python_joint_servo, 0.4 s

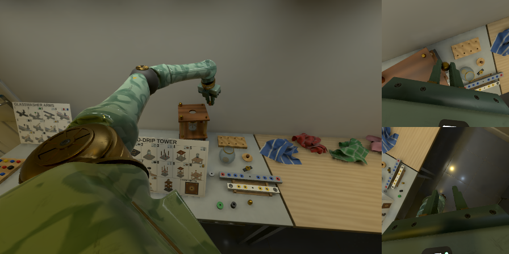R joints 62 91 -24 129 141 -123 83, 335 -395 502, 38 0 -92, 0 -100 0, 34. L joints 96 57 -98 63 110 -81 46, 586 507 336, 33 8 -94, 26 -97 1, 19. Torso joints 457. Base. Head 51 40. Camera 85 66 703, 48 59 -65, 78 -63 0
right.servo_j([1.085, 1.589, -0.426, 2.260, 2.467, -2.149, 1.441])
right.gripper.move(0.034)
left.servo_j([1.683, 1.003, -1.708, 1.108, 1.914, -1.407, 0.795])
left.gripper.move(0.019)
torso.move(0.457)
base.move(0.000, 0.000, 0.000)
head.move(0.893, 0.703)

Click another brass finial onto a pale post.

right.servo_j([1.085, 1.588, -0.426, 2.259, 2.468, -2.151, 1.443])
left.servo_j([1.698, 0.983, -1.651, 0.882, 1.974, -1.478, 0.641])
left.gripper.move(0.000)
